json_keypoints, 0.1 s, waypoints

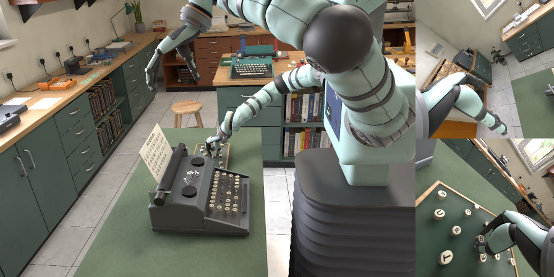R 480 -340 22, 0 0 -100, 90 -43 0, 9, tips 13 24 105, 13 55 105, 6 37 62. L 469 239 545, 0 0 -100, -87 -50 0, 81, tips 13 10 103, 18 -89 104, 3 -90 105. Base. Camera 306 888 746, 14 -88 -46, -99 -12 -7
{"right": {"points": [479.9, -340.1, 141.6, 466.6, -333.6, 21.6, 492.9, -346.0, 21.6], "thumb": [12.8, 23.9, 104.7], "index": [12.6, 54.6, 105.4], "middle": [5.7, 36.6, 62.0]}, "left": {"points": [469.2, 239.3, 664.7, 425.4, 214.0, 544.8, 512.4, 264.5, 544.5], "thumb": [12.7, 10.3, 103.3], "index": [17.8, -89.0, 104.3], "middle": [3.4, -89.5, 105.3]}, "base": [0.0, 0.0, 0.000]}

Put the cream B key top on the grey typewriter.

{"right": {"points": [479.8, -339.5, 142.5, 469.7, -334.8, 22.4, 490.5, -344.4, 22.5], "thumb": [12.7, 28.6, 104.7], "index": [12.6, 50.9, 105.3], "middle": [5.6, 36.6, 62.0]}, "left": {"points": [469.1, 239.4, 664.7, 424.9, 214.4, 544.9, 512.0, 264.9, 544.5]}, "base": [-0.2, -0.2, 0.000]}
